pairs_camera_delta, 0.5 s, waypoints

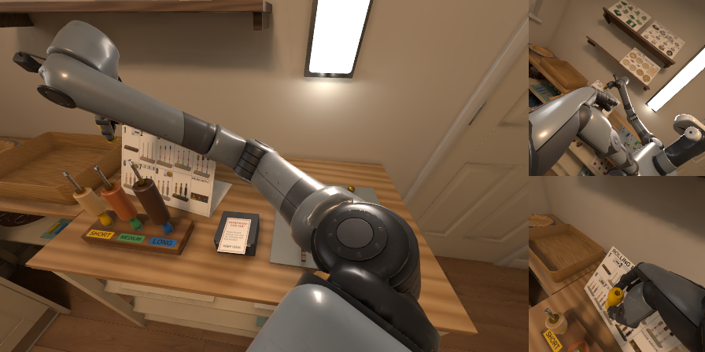R -395 -112 495, -31 81 50, -21 -57 79, 4, tips 17 32 123, 25 61 124, 6 45 63, -14 43 56. L -282 164 -164, 81 -16 56, 55 54 -64, 96, tips 17 13 122, 29 -106 123, 6 -107 125, -18 -107 121. Base. Head -49 40. Camera 567, 0 -77 -64

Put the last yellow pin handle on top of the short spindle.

R: position x=-78 y=+62 z=-24 rotation rx=+0.0 ry=-0.2 rz=+0.2 grip=-4 thumb thumb_x=+3 thumb_y=+10 thumb_z=-3 index index_x=-1 index_y=-10 index_z=-3 middle middle_x=+0 middle_y=+0 middle_z=+1 ring ring_x=+0 ring_y=+0 ring_z=+0 | L: position x=+0 y=+0 z=+0 thumb thumb_x=+0 thumb_y=+0 thumb_z=+0 | base forward=+0 left=+0 turn_left=+0.0 | head pan=-0.1 tilt=+0.0
